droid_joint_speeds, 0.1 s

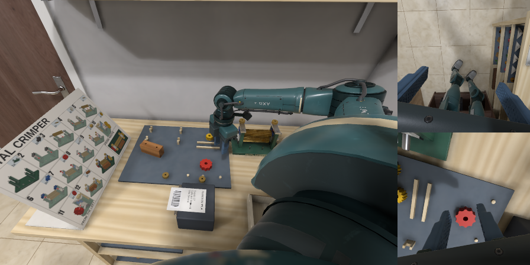R joints 46 79 -62 102 -101 77 128, 392 -438 108, 0 -1 -100, -96 28 -1, 42. L joints 101 77 -87 121 -81 100 -105, 360 329 298, 0 0 -100, 49 -87 0, 110. Torso joints 508. Base. Head -42 41. Camera 92 -56 594, 56 -51 -66, -67 -74 0

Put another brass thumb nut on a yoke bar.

[0.49, -0.23, -0.81, 0.29, -0.14, -0.20, -0.47, 0.62, 0.00, 0.00, 0.00, -0.01, 0.00, -0.01, -0.01, 0.00, 0.001, 0.000, 0.000, 0.00, 0.00, 0.00]
